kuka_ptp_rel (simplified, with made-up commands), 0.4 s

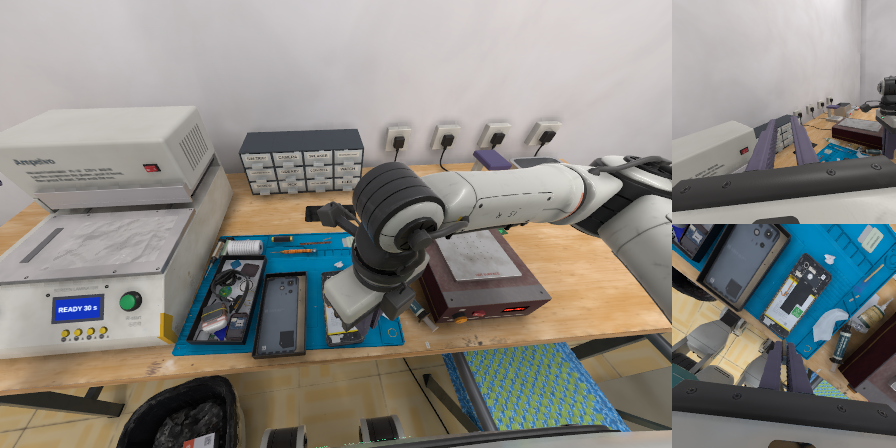R joints 84 27 -80 130 -90 99 72, 290 -70 94, 0 0 -100, 50 -87 0, 9. L joints 57 129 -71 126 30 47 -114, 377 345 355, 73 -68 1, -68 -73 0, 24. Torso joints 261. Base. Head -5 46. Camera 150 -7 481, 69 -6 -72, -9 -100 0

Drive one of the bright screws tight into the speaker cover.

R: PTP_REL {A1 0.07, A2 -0.01, A3 -0.59, A4 -0.31, A5 -0.30, A6 -0.21, A7 -51.49}
R: GRIP(0.0)
L: PTP_REL {A1 0.10, A2 -0.17, A3 -0.49, A4 0.02, A5 -0.04, A6 0.00, A7 -0.42}
SET_torso({t1 2.4})
